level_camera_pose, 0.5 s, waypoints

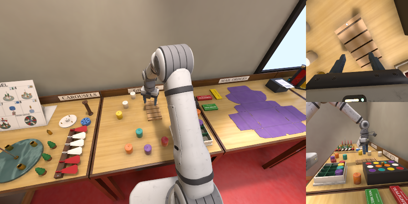R -19 617 637, 1 100 3, 95 0 -30, 64. Base. Camera 705, 0 69 72, 100 0 0
R495654409501600503595500470064 B500500500

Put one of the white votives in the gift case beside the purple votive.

R460657446500600506600500498064
